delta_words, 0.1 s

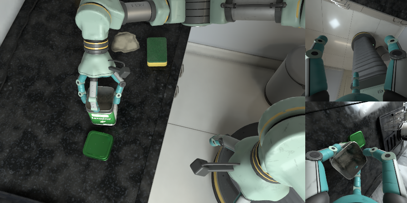R -152 763 330, -5 79 -61, -89 -31 -32, 66, tips 0 -50 146, 24 14 143, -36 26 146. L 154 546 88, 0 100 0, -51 0 86, 142, tips 0 82 147, 71 -41 147, -71 -41 147. Camera 880, -1 92 40, 100 1 0

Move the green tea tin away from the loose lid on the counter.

R right 18 up 16 near 4 ccw 7 close 16t500513499i499499500m511486497 L right 0 tipaway 0
